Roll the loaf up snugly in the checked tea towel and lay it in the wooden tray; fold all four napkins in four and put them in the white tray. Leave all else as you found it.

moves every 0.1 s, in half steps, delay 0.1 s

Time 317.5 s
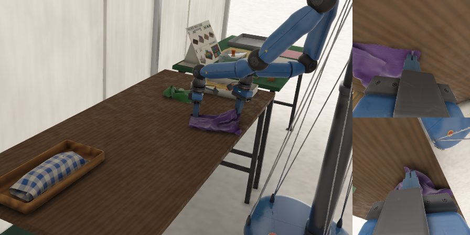C523 R592697741490599504563509423002e675632761 L540706740500600500515500599002e599615697

R500496500 L500498497
R500482500e500482500 L500486497e500482500
R500466500e500464500 L502468499e500464500
R500456500e500456500 L500456500e500456500
R503458500e500458500 L502456499e502460499
R502466499e500462500 L502464499e498460501
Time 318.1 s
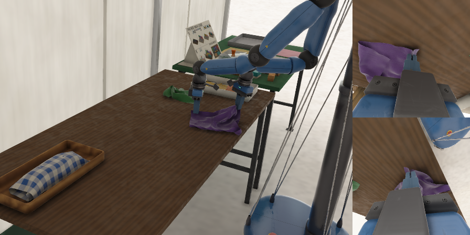C523 R592689741490599504563509423002e675624761 L540698740500600500515500599002e599607696

R500482500e500478500 L500482500e498476501
Le498492501
hold
hold
hold
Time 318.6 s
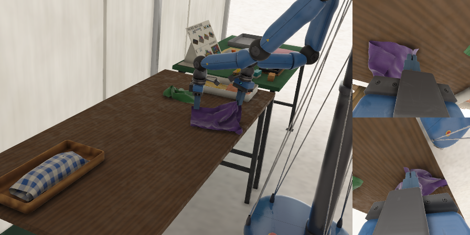C523 R592686742490599504563509423002e675621761 L540695740500600500515500599002e599604697

hold
R501488504500502497500 L500474490501488502500
R499480508501506494500 L495450481503476500500
R499474508499508493500 L493444475503472500500
R500472510499510493500 L495446474503472500500
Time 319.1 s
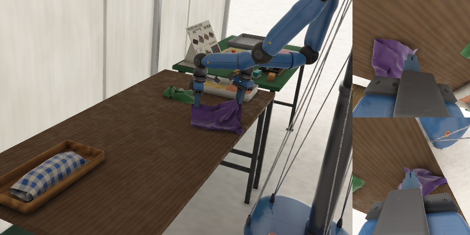C523 R592683743493600504561507421002e673621761 L539688738500600502503498600002e604608692

R499472511499510493500 L496448472503472500500
R499470511499508493500 L498450474503472500500
R499468511503500498500 L499454473503472500500
R497466512506494501500 L501456469506472501500
R497464512505492504500 L506460465507472502500
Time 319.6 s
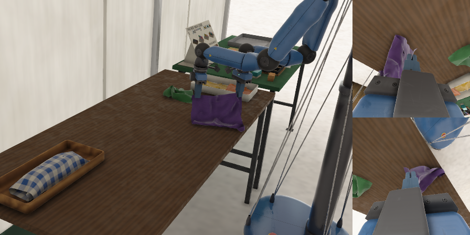C523 R592675746498600505558505418002e671621760 L539674730498600505477495597002e609613685

R496460511505490504500 L509462463507472502500
R496458511505490504500 L512462463506472501500
R496458511506492505500 L513462462504472502500
R497460510506492505500 L515462463505472504500
R499460508505490504500 L517462464507472502500
